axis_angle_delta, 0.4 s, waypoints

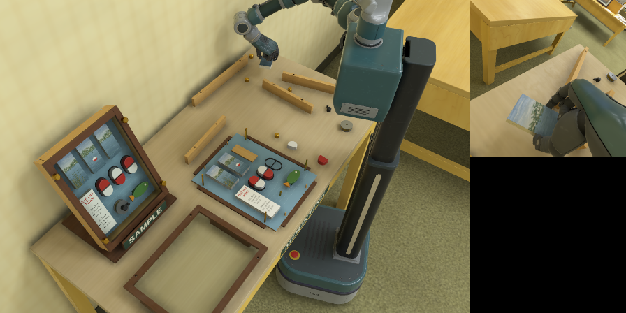R 408 -438 75, 1 -18 -98, -100 -3 0, 29, tips 15 16 124, 15 75 125, 6 44 66, -10 40 58, -21 40 53. Base. Camera 133 1117 1326, 17 -61 -77, -97 -26 0

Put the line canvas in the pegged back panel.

position: 0.0 0.1 2.2; rotation: 0.20 0.94 -0.29 0.3; gripper: 1.4; thumb: 0.2 1.8 -0.3; index: 0.2 -1.7 -0.4; middle: 0.0 0.1 -0.4; ring: 0.0 0.3 -0.2; little: 0.0 0.1 -0.2
base: 0.0 0.0 0.0
